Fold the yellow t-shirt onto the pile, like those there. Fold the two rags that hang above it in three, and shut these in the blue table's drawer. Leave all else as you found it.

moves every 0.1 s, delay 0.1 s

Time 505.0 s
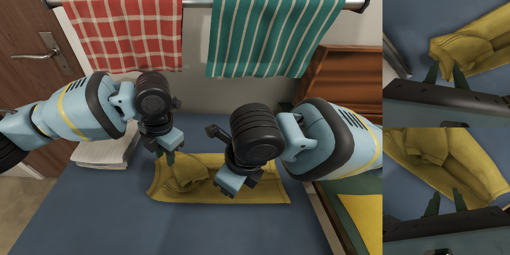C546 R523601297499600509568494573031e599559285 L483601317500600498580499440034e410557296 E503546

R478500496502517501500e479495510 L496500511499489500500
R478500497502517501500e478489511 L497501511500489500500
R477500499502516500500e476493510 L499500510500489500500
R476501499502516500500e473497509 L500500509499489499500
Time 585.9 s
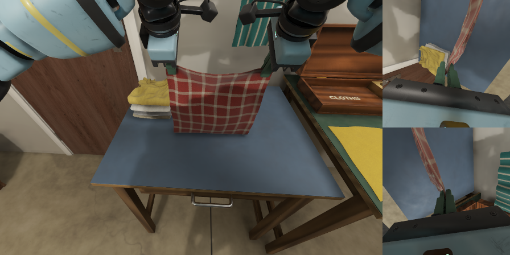C546 R548552345503589545505455589002e609522279 L490552348503589545495545411002e419528299 E503546

R499515482496500500500 L499516483496500500500
R499516482495500500500 L499516483496500500500
R499517483495500500500 L499517483496500501500
R499516483496500500500 L499517483496500501500
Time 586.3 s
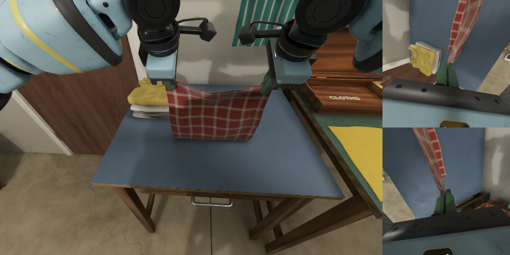C546 R548559337502592540505460592002e612525278 L489559340502592540495540409002e417532299 E503546

R500517483496500500500 L499517483495500500500e494505499
R500517483496500500500 L499516483495500500500e494506499
R499517483496500501500 L500516483496500500500e497509500
R499517483496500501500 L500517483496500500500e497510500
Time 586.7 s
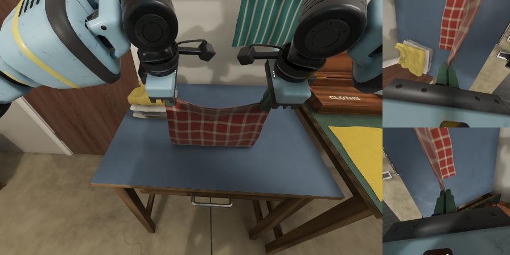C546 R547566330502594535505465594002e614529276 L489566333502594535495535406002e415536299 E503546

R499517483495500500500 L499517483496500500500e495508499
R499516483495500500500 L499518483495500501500
R499516483496500500500 L499517484495500501500
R500517483495500500500 L499517483496500500500
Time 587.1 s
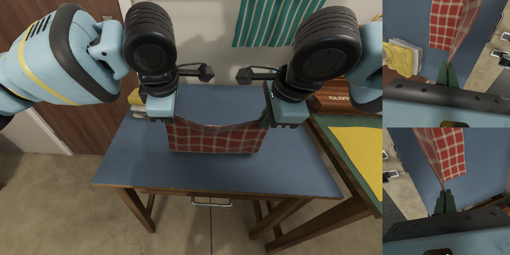C546 R547574323502596529505471596002e616532276 L489574326501596529495529404002e413540299 E503546

R499516483495500500500 L499516483496500500500
R499517483495500500500e504505498 L499516483495500500500
R499517483496500501500e504504497 L499517483495500500500
R499516483496500501500 L500517483495500500500
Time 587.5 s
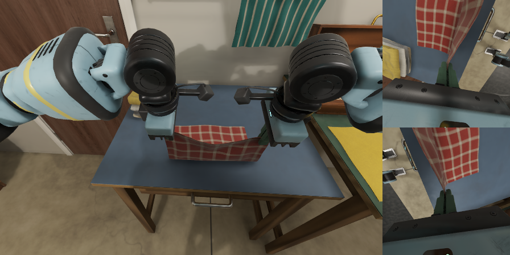C546 R546581315501598522505478597002e617534275 L488581318501598522495522403002e412544298 E503546

R500516483495500500500 L500516483496500500500
R500517483495500500500 L499517484496500501500
R499515485496500500500 L499515485496500501500
R499513487497500500500 L499513487496500500500
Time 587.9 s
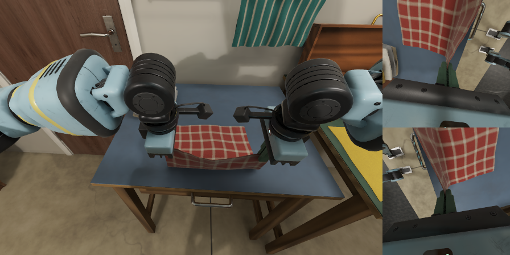C546 R546588308501599516506484599002e618538274 L488588311501599516495516401002e411549298 E503546

R499510490497500500500 L499510490497500500500
R499506493 L499507493498500500500
R500503496
L500501499
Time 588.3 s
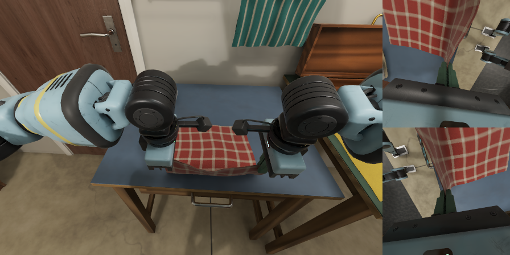C546 R546592304501599512505488599002e619539274 L487592307501599512495512401002e411551297 E503546

R500500500499500500500
hold
hold
hold
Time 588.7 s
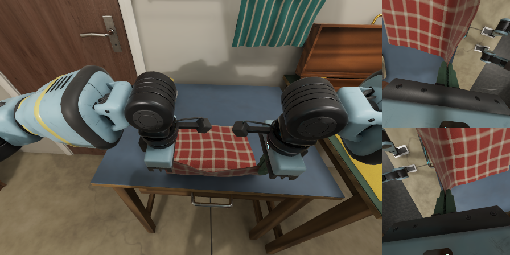C546 R546592304501599512506488599002e619539274 L487592307501599512495512401002e411551297 E503546

R501500503 L501500503499500500500
R501500507499500500500 L501500507498500500500
R501501511497500501500 L500501510497500500500
R502502514496500501500 L500502513496500500500
